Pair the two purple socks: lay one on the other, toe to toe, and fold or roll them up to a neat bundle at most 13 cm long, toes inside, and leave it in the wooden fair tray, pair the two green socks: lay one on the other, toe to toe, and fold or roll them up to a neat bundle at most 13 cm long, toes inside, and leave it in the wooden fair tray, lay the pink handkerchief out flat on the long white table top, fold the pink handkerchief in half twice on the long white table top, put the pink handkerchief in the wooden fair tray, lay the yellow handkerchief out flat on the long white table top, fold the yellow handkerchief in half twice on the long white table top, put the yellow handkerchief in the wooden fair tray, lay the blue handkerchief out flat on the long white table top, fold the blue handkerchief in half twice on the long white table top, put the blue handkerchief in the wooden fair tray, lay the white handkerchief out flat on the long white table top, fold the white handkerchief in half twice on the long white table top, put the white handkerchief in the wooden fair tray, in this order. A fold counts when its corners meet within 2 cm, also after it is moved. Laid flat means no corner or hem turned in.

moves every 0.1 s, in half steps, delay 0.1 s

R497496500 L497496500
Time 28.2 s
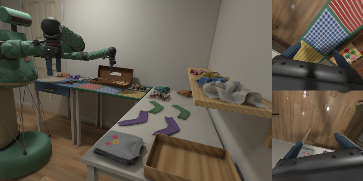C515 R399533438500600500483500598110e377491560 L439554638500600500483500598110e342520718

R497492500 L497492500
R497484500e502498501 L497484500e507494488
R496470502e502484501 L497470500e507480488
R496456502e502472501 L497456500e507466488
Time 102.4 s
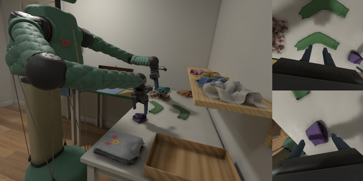C515 R514592475511598517575503434091e429517369 L550566544525597492468500405036e484515664

R499514502498464496500
R497514503498466496500
R497518503500478497500
R499520502e508508512
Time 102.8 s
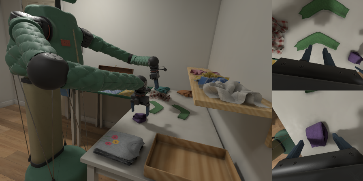C515 R515595475509598518587501451098e430517369 L550566544525597492468500405036e484515664

R499526502
R499528502
R497536503
R499532502
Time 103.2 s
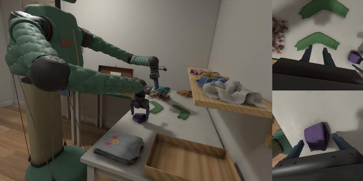C515 R515602476509598518588501452098e431520371 L550566544525597492468500405036e484515663

R497522500
R498506499
hold
hold
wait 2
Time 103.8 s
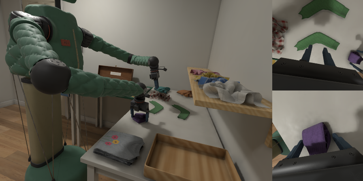C515 R515606476509598518588501452098e431522372 L550566544525597492468500405036e484515663

R498496499
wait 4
R498498499
R498500499
hold
hold
R497498500
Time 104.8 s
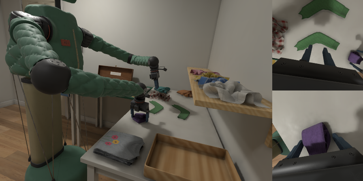C515 R515606476509598518588501452098e431522372 L550566544525597492468500405036e484515663

hold
hold
hold
R498498499
hold
R498500499
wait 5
R497500500500500500492
hold
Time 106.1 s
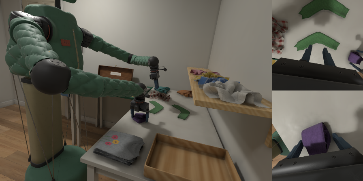C515 R515606476509598518588500452098e431522372 L550566544525597492468500405036e484515663

hold
hold
R498500499502500501491
hold
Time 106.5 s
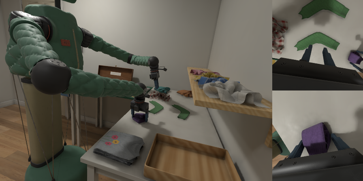C515 R515606476509598518588500452080e431522372 L550566544525597492468500405036e484515663

hold
hold
R497498500500500500490
R497498500500500500490
R494500501
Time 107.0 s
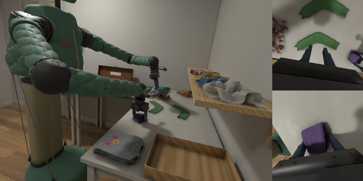C515 R515606476509598518588500452071e431522372 L550566544525597492468500405036e484515663

hold
R496498499502500501492
hold
R497500500
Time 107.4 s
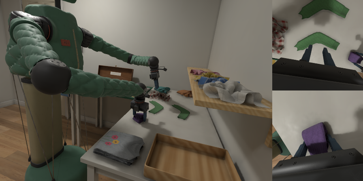C515 R515606476509598518588500452063e431522372 L550566544525597492468500405036e484515664

hold
R497500500500500500490
R497500500500498500490
hold
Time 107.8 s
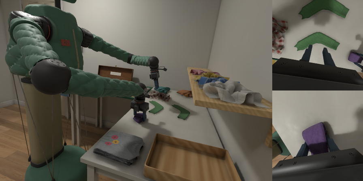C515 R515606476510598518588500452053e431522372 L550566544525597492468500405036e484515663

hold
R497498500502500501492
hold
R497500500
hold
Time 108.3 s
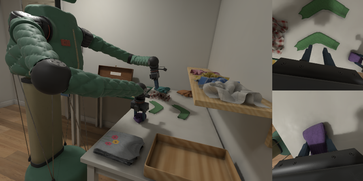C515 R515606476509598518588501452046e431522372 L550566544525597492468500405036e484515663

R497500500500500500491
R497498500
hold
R497500500
